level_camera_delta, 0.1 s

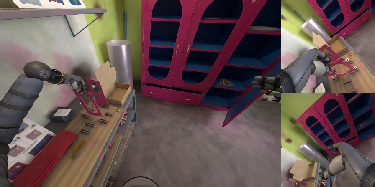R 375 182 223, -77 33 54, 59 4 81, 96, tips 15 -12 123, 21 106 124, 4 106 125, -13 107 122, -28 104 102. L -354 376 422, -1 100 1, -22 1 -98, 0, tips 15 -41 124, 23 -54 125, 6 -54 125, -10 -42 56, -22 -41 51. Base. Camera 1569, 0 68 73, 100 0 0

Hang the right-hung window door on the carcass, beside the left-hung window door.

R500500500t500500500 L535487464499499499500t502486495i499507497m499507496r500500500l501501501 B500500500
